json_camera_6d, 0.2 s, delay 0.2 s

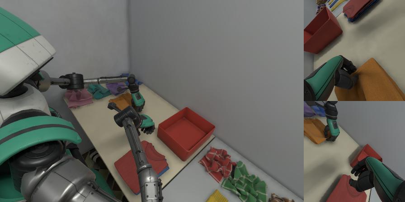R -52 147 698, -8 77 64, 62 -46 63, 15, tips 15 32 124, 21 62 125, 4 62 125, -12 63 122, -28 64 109. L -119 58 1006, -26 61 75, -65 -68 32, 1, tips 17 -42 121, 21 -58 124, 4 -58 124, -12 -56 122, -27 -57 110. Base. Camera 707, 8 -77 -63
{"right": {"position": [-0.052, 0.147, 0.698], "rotation": [-0.777, -0.446, 0.444, 0.625, -0.460, 0.631], "gripper": 0.015, "thumb": [0.015, 0.032, 0.124], "index": [0.021, 0.062, 0.125], "middle": [0.004, 0.062, 0.125], "ring": [-0.012, 0.063, 0.122], "little": [-0.028, 0.064, 0.109]}, "left": {"position": [-0.119, 0.058, 1.006], "rotation": [-0.710, 0.404, -0.576, -0.653, -0.685, 0.324], "gripper": 0.001, "thumb": [0.017, -0.042, 0.121], "index": [0.021, -0.058, 0.124], "middle": [0.004, -0.058, 0.124], "ring": [-0.012, -0.056, 0.122], "little": [-0.027, -0.057, 0.110]}, "base": [0.000, 0.000, 0.000]}

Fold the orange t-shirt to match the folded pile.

{"right": {"position": [-0.052, 0.147, 0.699], "rotation": [-0.777, -0.446, 0.444, 0.625, -0.460, 0.631], "gripper": 0.015, "thumb": [0.015, 0.032, 0.124], "index": [0.021, 0.062, 0.125], "middle": [0.004, 0.062, 0.125], "ring": [-0.012, 0.063, 0.122], "little": [-0.027, 0.064, 0.109]}, "left": {"position": [-0.121, 0.051, 1.004], "rotation": [-0.710, 0.401, -0.579, -0.653, -0.682, 0.329], "gripper": 0.001, "thumb": [0.017, -0.052, 0.117], "index": [0.021, -0.049, 0.121], "middle": [0.004, -0.056, 0.123], "ring": [-0.012, -0.055, 0.122], "little": [-0.027, -0.057, 0.109]}, "base": [0.000, 0.000, 0.000]}
